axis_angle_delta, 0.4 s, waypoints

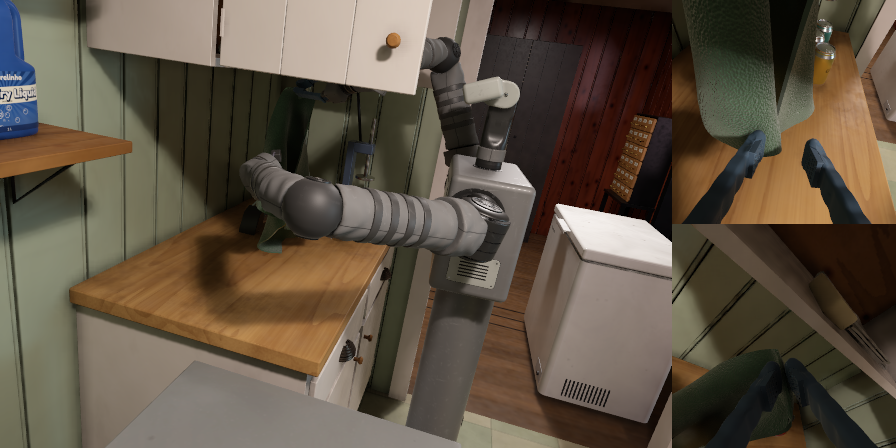R 533 -90 504, 86 -46 -24, -7 -57 82, 4. L 512 0 184, 0 -83 -56, -100 0 -1, 40. Camera 140 1185 579, 18 -93 -32, -96 -23 14

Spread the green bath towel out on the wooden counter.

right position: 0.0 0.0 0.0; rotation: -0.79 -0.53 -0.29 0.1; gripper: 0.7
left position: 0.0 0.0 0.0
